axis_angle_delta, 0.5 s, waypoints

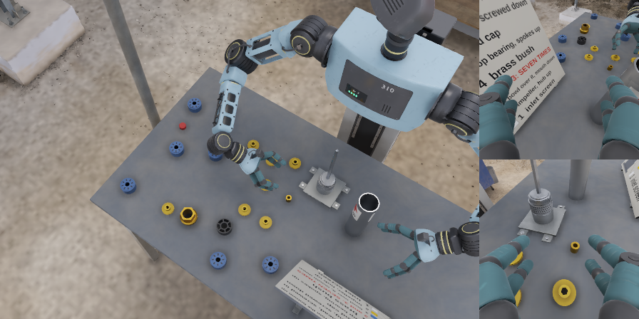R 350 -153 90, -24 83 -50, 96 28 0, 72, tips 19 -44 131, 19 44 131, -19 44 132, -19 -44 131. L 424 253 223, 48 -72 -50, -83 -56 0, 112, tips 19 66 131, 19 -66 131, -19 -66 131, -19 66 131. Base. Camera 923 154 1477, -35 -28 -89, -58 82 -3

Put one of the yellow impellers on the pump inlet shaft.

right position: 1.6 -2.3 -2.1; rotation: 0.00 -0.01 -1.00 6.9; gripper: 7.2; thumb: 0.0 -0.1 0.0; index: 0.0 0.0 0.0; middle: 0.0 0.0 0.0; ring: 0.0 0.0 0.0
left position: 0.0 0.1 0.0
base: 0.0 0.0 0.0
